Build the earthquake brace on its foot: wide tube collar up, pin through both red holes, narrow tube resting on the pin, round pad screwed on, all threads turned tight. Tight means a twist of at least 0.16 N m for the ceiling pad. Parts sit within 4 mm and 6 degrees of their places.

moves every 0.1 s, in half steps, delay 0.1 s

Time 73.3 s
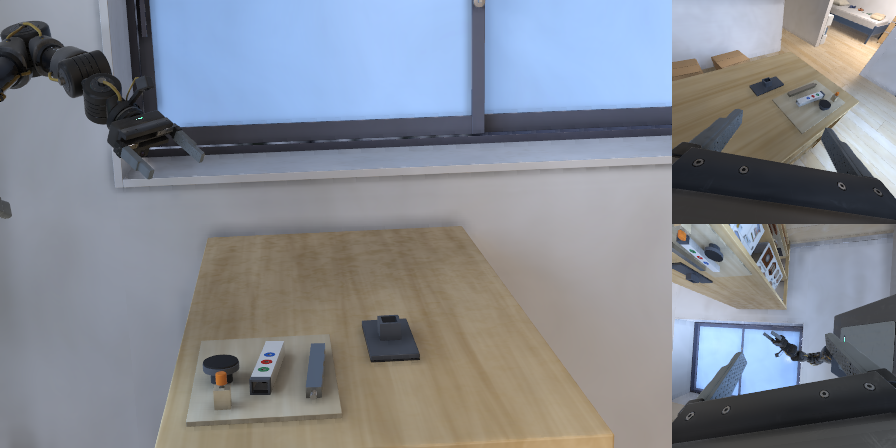C513 R376562567517538591404527507110e322576478 L425571698568551447435508425110e339522783

hold
R500496500 L500496500
R500484500e500484500 L500484500e500484500
R500468500e500466500 L500466500e500466500
R500452500e500452500 L500450500e500452500
R498442500e504448500 L498442500e498446498
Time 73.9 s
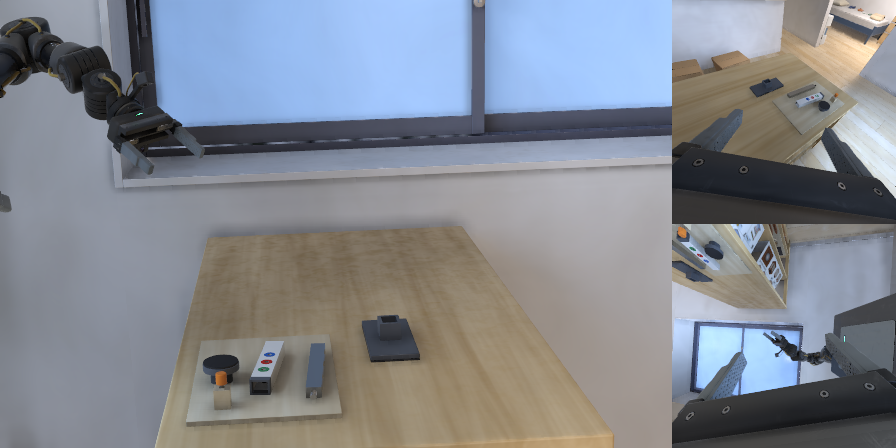C513 R377557567517538591404527507110e322570478 L425565698568551447435508425110e339516783

R498442500e504448500 L500444500e498448498
R500450500e502452500 L500450500e500452500
R500456500e500454500 L500456500e502454500
R500454500e500454500 L500454500e500452500
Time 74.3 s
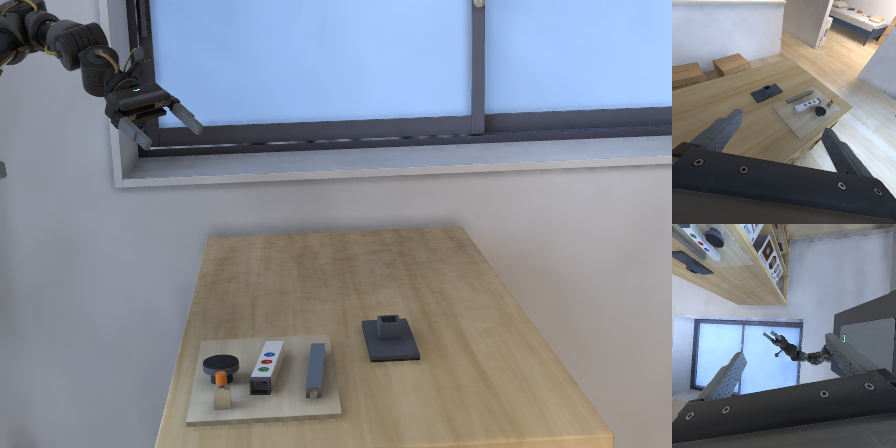C513 R376547567517538591404527507110e323560478 L425555698568551447435508425110e339506783

R500452500e500454500 L500454500e500452500
R500456500e500454500 L500454500e500456500
R500464500e496460500 L500462500e502462502
R500476500e494470501 L500476500e504474502
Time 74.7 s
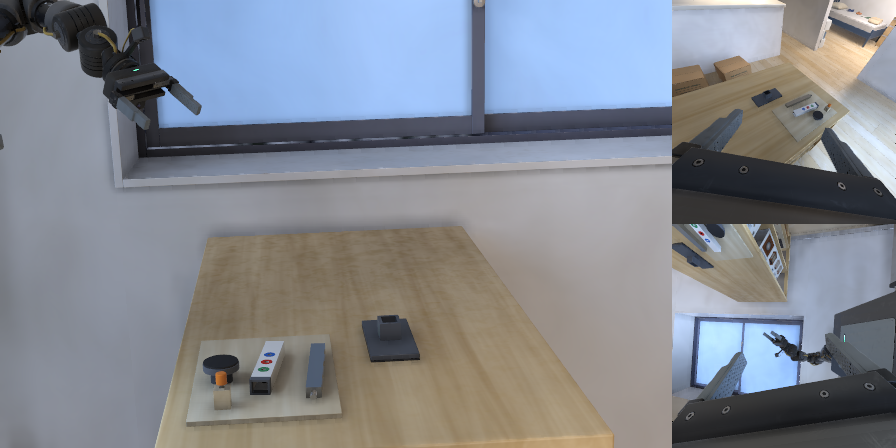C513 R376538567517538591404527507110e323552478 L425546698568551447435508425110e339498783

hold
hold
hold
hold
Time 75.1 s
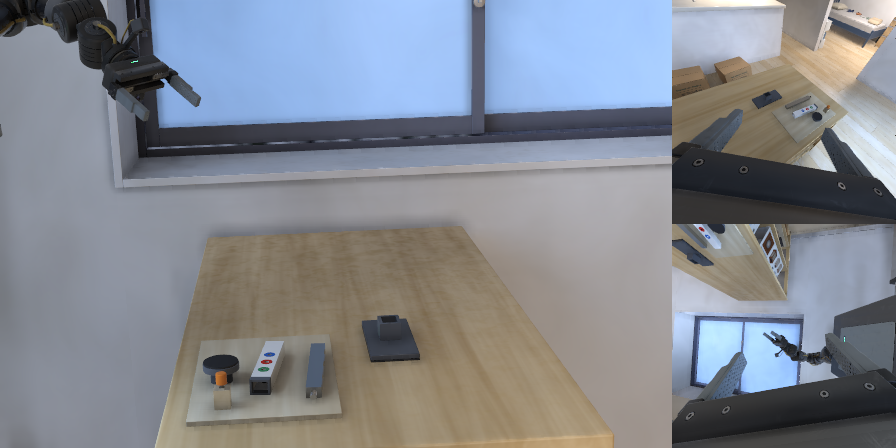C513 R376536567517538591404527507110e322550478 L425545698568551447435508425110e339496783

hold
B504500503
B514500511
B529501523
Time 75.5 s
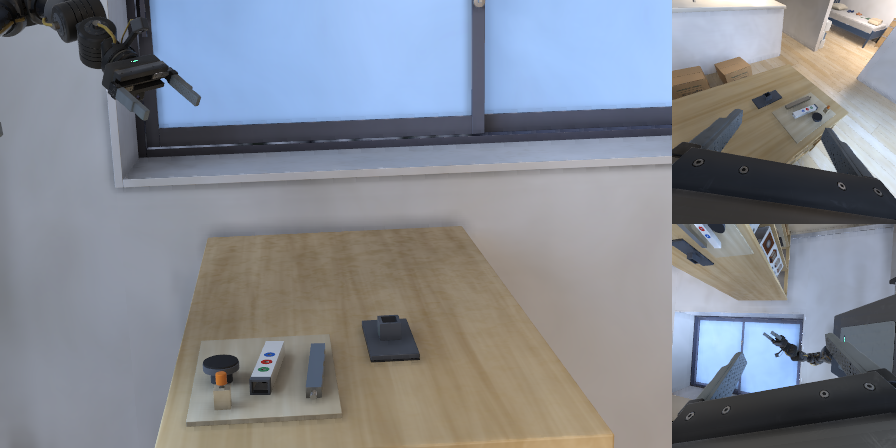C513 R380536568516538591404528505110e326550478 L426544700569550448436509423110e339496783

L508504501 B544501534
R514504500 B555502542
B561502546
B562503549
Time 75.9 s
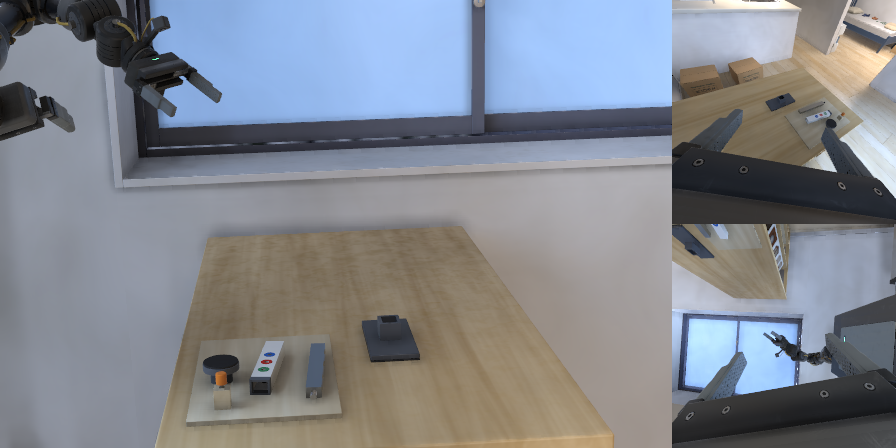C513 R407536574506538592404527495110e364550480 L439545710574551456445508417110e343496784

B557502544
R494498503 B548502537
B536501527
B521501516
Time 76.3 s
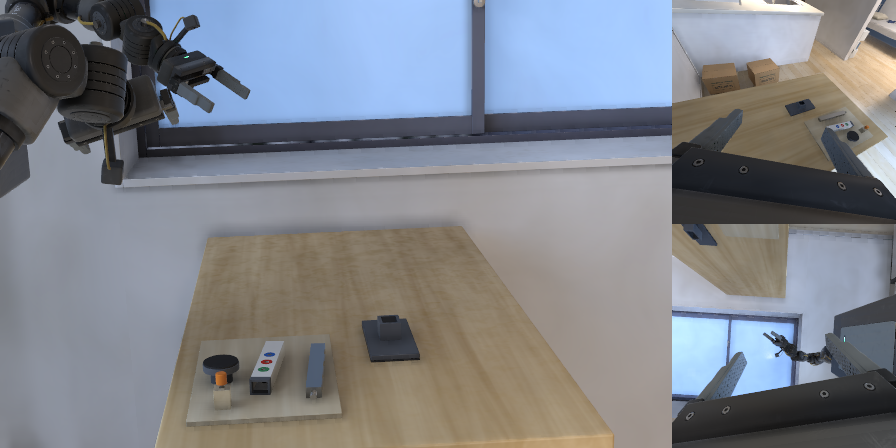C513 R433537584495538592405527484110e400550485 L450545723578551464454508412110e346496785

R494498497 L494496497
R489496495
hold
hold
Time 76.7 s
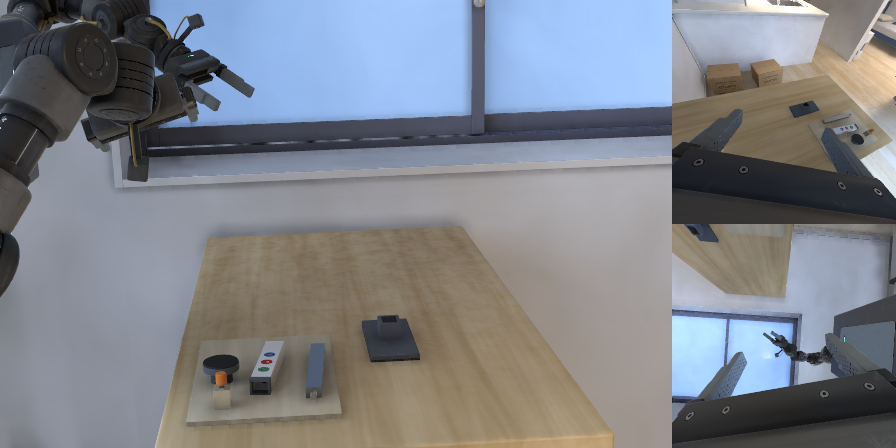C513 R433536584495538592405527484110e403550485 L449544723579551465455508411110e346496785

hold
R513506505499504508460
R515508508500508516460
R523514511499512524460
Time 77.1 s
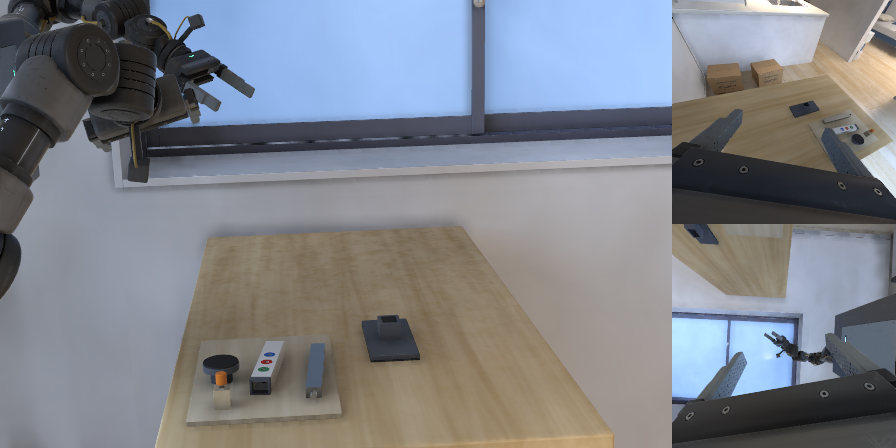C513 R436537585495538592404522486110e404550486 L450545723579551465455508411110e346496785

R532520516498514532500
R540524517496516537500
R541524519496518539460
R538522518498520536463
